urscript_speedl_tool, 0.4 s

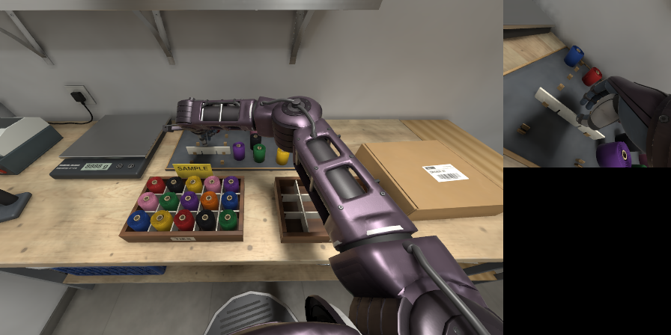R -168 387 494, 0 100 8, -1 -8 100, 16, tips 13 25 104, 20 54 105, 5 54 105, -8 34 55, -18 33 50. Base. Camera 461, 0 73 68, 100 0 0

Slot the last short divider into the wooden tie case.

speedl(in_tool([-0.002, -0.005, 0.047, 0.00, 0.00, 0.00]), a=5)
rq_move(205)
set_thumb([0.000, 0.000, 0.000])
set_index([0.000, 0.000, 0.000])
set_middle([0.000, 0.000, 0.000])
set_ring([0.000, 0.000, 0.000])
set_little([0.000, 0.000, 0.000])
set_base([0.000, 0.000, 0.000])
